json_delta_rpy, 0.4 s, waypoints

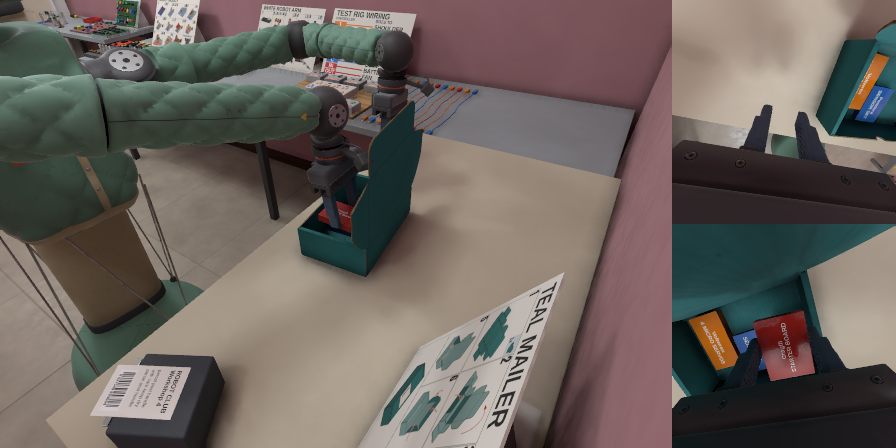R 737 352 110, 15 3 -99, 18 -98 0, 56. L 622 633 123, 5 -14 -99, 26 -95 15, 30. Base. Camera 1189 -93 586, -58 53 -62, 71 70 -6

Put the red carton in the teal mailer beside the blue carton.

{"right": {"position": {"x": -1.9, "y": 23.4, "z": -0.7}, "rotation": {"roll": -0.2, "pitch": -1.1, "yaw": 5.0}, "grip": 0.42}, "left": {"position": {"x": 0.2, "y": -1.0, "z": 1.0}}, "base": {"forward": 0.0, "left": 0.1, "turn_left": 0.0}}
